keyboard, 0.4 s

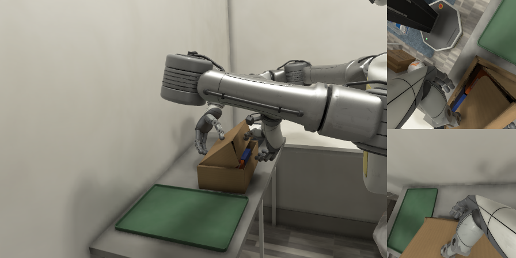R 23 447 1063, 18 54 -82, -72 64 27, 77, tips 11 5 134, 25 98 136, 6 98 135, -12 100 131. L 162 453 1010, -47 52 72, -55 -80 22, 57, tips 12 -12 133, 25 -85 135, 7 -86 135, -11 -86 131. Base. Camera 565, -3 34 94, 100 9 0

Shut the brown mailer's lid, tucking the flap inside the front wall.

R> d4 f2 s3 i2 j5 z5 thumb -1 -2 0 L> d8 f17 s4 k1 l2 x11 thumb 1 -5 1
